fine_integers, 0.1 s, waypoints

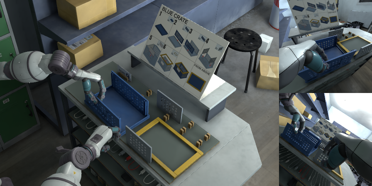R 522 -231 164, 46 21 -86, 79 34 50, 28, tips 21 34 153, 30 82 155, 6 82 155. L 602 53 122, -2 -46 -89, -100 -4 4, 0, tips 23 -48 153, 31 -69 152, 5 -67 151. Base. Camera 150 -1083 1361, 37 61 -70, 86 -52 0
52159,-23097,16418,15260,23329,6342,2781,2146,3368,15308,2962,8181,15505,600,8196,15467,60228,5288,12152,19932,-18988,4383,27,2290,-4756,15265,3089,-6921,15189,486,-6725,15121,0,0,0

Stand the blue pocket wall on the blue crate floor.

52123,-23113,16469,15264,23315,6299,2744,2155,3337,15366,2965,8089,15458,600,8095,15462,60130,5481,11755,19915,-18973,4448,0,2360,-6356,14680,3021,-6000,14798,574,-6033,14769,-7,49,1
